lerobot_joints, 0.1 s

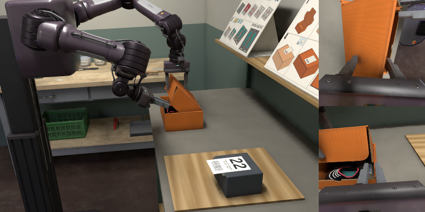R joints 74 13 -113 107 -71 -86 2, 479 -4 975, 89 4 -45, 5 -100 -1, 15. L joints 107 19 -124 83 -64 20 63, 542 119 1010, -2 0 -100, -100 0 2, 71. Torso joints 834. Base. Camera 363 -1213 1449, 7 93 -37, 99 -9 -5
{"right_j1.pos": 73.6, "right_j2.pos": 12.9, "right_j3.pos": -112.9, "right_j4.pos": 106.8, "right_j5.pos": -70.5, "right_j6.pos": -86.2, "right_j7.pos": 2.1, "right_grip.pos": 14, "left_j1.pos": 106.7, "left_j2.pos": 18.9, "left_j3.pos": -124.3, "left_j4.pos": 82.6, "left_j5.pos": -64.0, "left_j6.pos": 19.9, "left_j7.pos": 63.4, "left_grip.pos": 64, "t1.pos": 833.9, "forward.pos": 0.0, "left.pos": 0.0, "turn_left.pos": 0.0}

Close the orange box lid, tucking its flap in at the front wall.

{"right_j1.pos": 74.5, "right_j2.pos": 16.6, "right_j3.pos": -111.5, "right_j4.pos": 111.7, "right_j5.pos": -68.4, "right_j6.pos": -83.4, "right_j7.pos": -2.3, "right_grip.pos": 14, "left_j1.pos": 106.7, "left_j2.pos": 18.7, "left_j3.pos": -124.4, "left_j4.pos": 82.3, "left_j5.pos": -64.2, "left_j6.pos": 20.4, "left_j7.pos": 63.2, "left_grip.pos": 64, "t1.pos": 832.0, "forward.pos": 0.0, "left.pos": 0.0, "turn_left.pos": 0.0}
